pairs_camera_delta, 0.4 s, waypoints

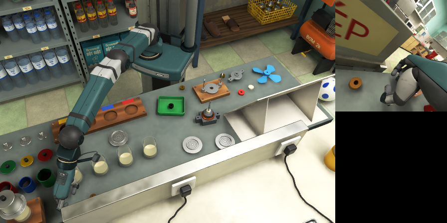R -339 307 960, -3 70 72, -31 67 -67, 18, tips 17 24 106, 17 70 108, 7 43 74. Base. Camera 1784, 0 -62 -79

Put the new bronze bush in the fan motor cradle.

position x=+13 y=-2 z=+3 rotation rx=+0.9 ry=+0.0 rz=-0.6 grip=+1 thumb thumb_x=+0 thumb_y=+0 thumb_z=+0 index index_x=+0 index_y=+0 index_z=+0 middle middle_x=+0 middle_y=+0 middle_z=+0 | base forward=+0 left=+0 turn_left=+0.0
